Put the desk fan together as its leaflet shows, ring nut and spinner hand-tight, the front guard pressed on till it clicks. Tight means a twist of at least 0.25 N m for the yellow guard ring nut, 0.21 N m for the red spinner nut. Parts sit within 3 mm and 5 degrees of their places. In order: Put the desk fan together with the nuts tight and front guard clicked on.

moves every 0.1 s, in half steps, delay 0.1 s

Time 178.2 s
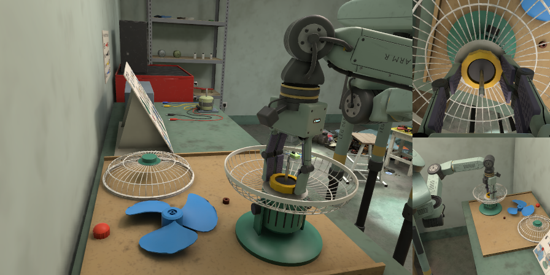C519 R538559372500600500453500588054e627516370

R502502500500616500500e502494502
R502502500500616500500
R502502500500616500500e502496502
R502502500500614498500
R502502500500616498500e500502500
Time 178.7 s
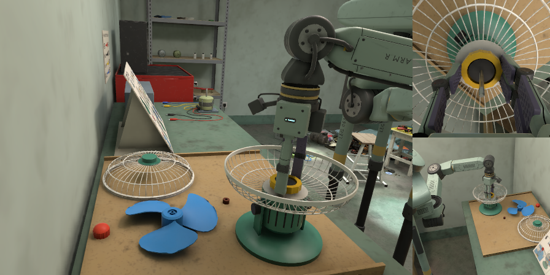C519 R538559372499600500557500582054e627516370

R502502500500616500500e502496502
R502502498500614500500
R502502498500616500500e500498500
R502502498500618500500e502496502
R502502498500616500500e502502500
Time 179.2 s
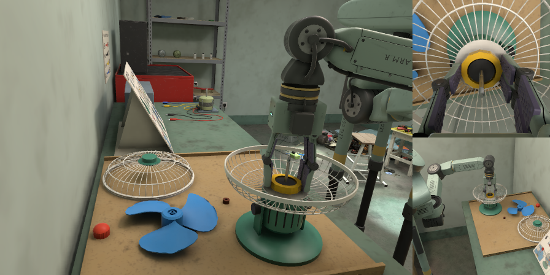C519 R538559372500600500599500487054e627516370

R502502498500616500500e500500500
R502502498498618500500
R502502498498616500500
R500502498500608500500
R500502498500568500500
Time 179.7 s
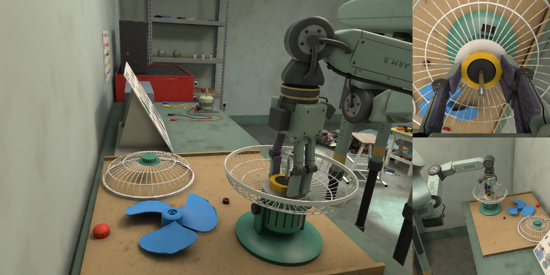C519 R539559372500600500535500406054e627519369

hold
hold
R500500498500500500500
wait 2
R500500498500498500514
hold
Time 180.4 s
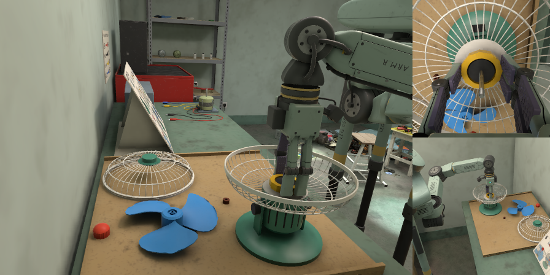C519 R539559372500600500515500401054e626521368

hold
hold
R500500500500492500500
R500500500500454500500e505480505
R500500500500412500500
